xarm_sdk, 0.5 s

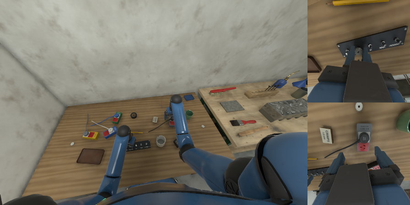R 546 -224 111, 4 0 -100, 0 -100 0, 94. L 397 122 46, 0 0 -100, -43 -90 0, 25. Base. Camera 108 -11 831, 65 -10 -75, -15 -99 0
right.set_servo_cartesian([546.0, -223.5, 111.5, -179.9, -2.2, 0.0])
right.set_gripper_position(850)
left.set_servo_cartesian([396.7, 122.1, 46.0, -180.0, -0.1, -25.4])
left.set_gripper_position(223)
base.move(0.0, 0.0, 0.0)

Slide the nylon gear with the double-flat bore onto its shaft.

right.set_servo_cartesian([546.1, -223.4, 111.5, -179.9, -2.2, 0.0])
left.set_servo_cartesian([396.7, 122.4, 39.6, -179.9, 0.0, -31.4])
left.set_gripper_position(0)
